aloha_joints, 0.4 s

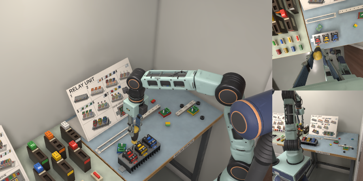R joints -25 15 4 93 0 73 19, 440 224 276, -1 1 -100, 17 -99 -1, 31. Torso joints 366. Base. Camera -337 883 1382, 58 -49 -65, -62 -78 4
[-0.442, 0.260, 0.062, 1.621, -0.004, 1.266, 0.330, 0.22, 0.366, 0.000, 0.000, 0.000]

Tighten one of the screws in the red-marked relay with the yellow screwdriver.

[-0.349, 0.262, 0.173, 1.623, -0.041, 1.273, -0.482, 0.16, 0.366, 0.000, 0.000, 0.000]
